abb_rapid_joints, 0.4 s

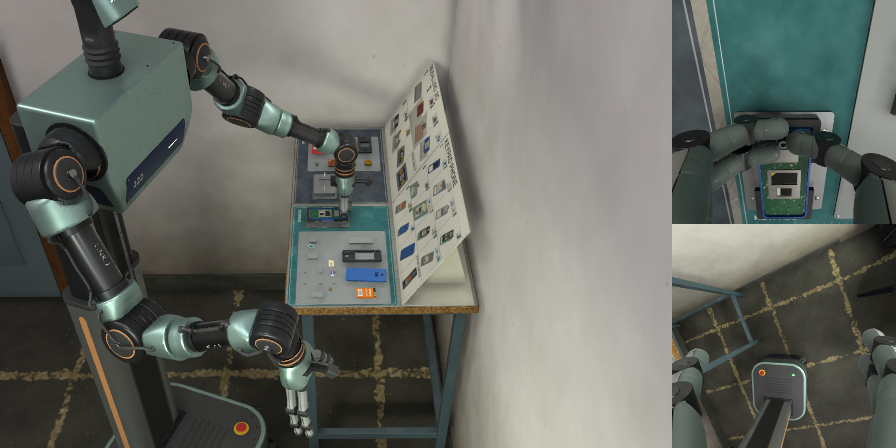R joints 23 11 95 23 -105 95, 565 -248 1113, 21 21 -96, 3 -98 -21, 126, tips 0 -75 146, 12 74 147, -12 74 147. L joints -1 39 53 46 -62 82, 334 573 843, 0 -1 -100, 30 -95 1, 0, tips 0 10 130, 12 -5 130, -12 -10 131. Torso joints 945. Base. Camera 895 -1012 2269, -26 70 -66, 94 34 -1
T_ROB_R: MoveAbsJ [23.2,10.7,94.7,23.4,-105.0,94.8], vmax, fine, tool0;
T_ROB_R: g_MoveTo 126.1;
T_ROB_R: Set_thumb [0.0,-74.9,145.6];
T_ROB_R: Set_index [11.5,73.7,146.7];
T_ROB_R: Set_middle [-11.5,73.7,146.7];
T_ROB_L: MoveAbsJ [-0.6,39.2,53.5,46.1,-61.9,81.9], vmax, fine, tool0;
T_ROB_L: g_MoveTo 0.5;
T_ROB_L: Set_thumb [0.0,10.1,129.6];
T_ROB_L: Set_index [11.5,-5.0,129.5];
T_ROB_L: Set_middle [-11.5,-10.1,131.1];
Set_torso [945.0];
Set_base [0.0,0.0,0.0];

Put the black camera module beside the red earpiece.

T_ROB_R: Set_index [11.5,73.6,146.8];
T_ROB_R: Set_middle [-11.5,73.6,146.8];
T_ROB_L: MoveAbsJ [-0.3,38.7,52.9,45.3,-61.4,81.9], vmax, fine, tool0;
T_ROB_L: g_MoveTo 0.0;
T_ROB_L: Set_thumb [0.0,7.8,128.5];
T_ROB_L: Set_index [11.5,-4.9,129.6];
T_ROB_L: Set_middle [-11.5,-6.1,129.1];
Set_base [0.1,0.0,0.0];
